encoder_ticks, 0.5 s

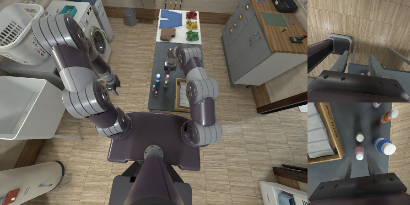R joints -13 61 20 55 -1 46 14, 563 -71 965, -1 -1 -100, 0 100 -1, 46. L joints 23 14 32 118 -1 16 -113, 326 303 1051, 0 0 -100, 100 -1 0, 60. Torso joints 862. Base. Camera -1 7 1712, 36 3 -93, 9 -100 0
1897,2738,2271,2669,2042,2569,2204,46,2311,2204,2412,3388,2041,2233,763,60,862,0,0,2048

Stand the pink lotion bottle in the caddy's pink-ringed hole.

1894,2753,2269,2658,2043,2565,2206,46,2311,2204,2412,3388,2041,2233,763,60,862,0,0,2048
